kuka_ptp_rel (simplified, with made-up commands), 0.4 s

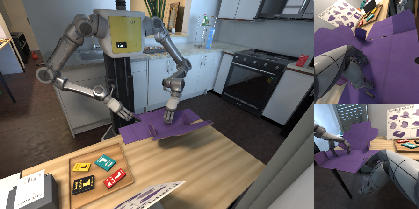R joints -13 45 -53 117 -38 -24 115, 358 -118 828, 15 67 -73, 99 -10 10, 81, tips 11 2 134, 24 99 136, 7 99 135, -11 100 131. L joints 24 37 -56 110 32 -53 12, 524 87 818, 1 0 -100, -60 80 0, 66, tips 12 -8 134, 25 -91 135, 6 -90 135, -11 -92 131. Torso joints 831. Base. Camera 1098 -417 1397, -69 49 -53, 55 83 5

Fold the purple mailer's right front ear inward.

R: PTP_REL {A1 16.10, A2 -12.03, A3 -17.47, A4 9.16, A5 9.85, A6 -48.25, A7 -20.15}
R: GRIP(80.8)
L: PTP_REL {A1 -0.03, A2 0.00, A3 0.01, A4 0.11, A5 -0.08, A6 -0.08, A7 0.06}
L: GRIP(64.8)
L: SET_thumb({thumb_x 0.0, thumb_y 1.3, thumb_z -0.1})
